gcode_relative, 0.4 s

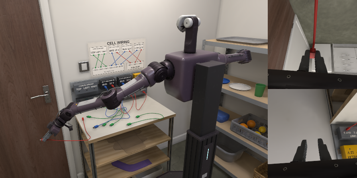R 486 -363 213, 75 15 -65, -19 98 0, 26. L 389 859 68, 14 72 -68, -98 19 0, 12. Base. Camera -778 851 792, 81 -45 -36, -49 -87 -2

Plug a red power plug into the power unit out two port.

T2 G91 G1 X39.0 Y-18.8 Z59.2 A-2.4 B0.4 C-4.2 S0.0
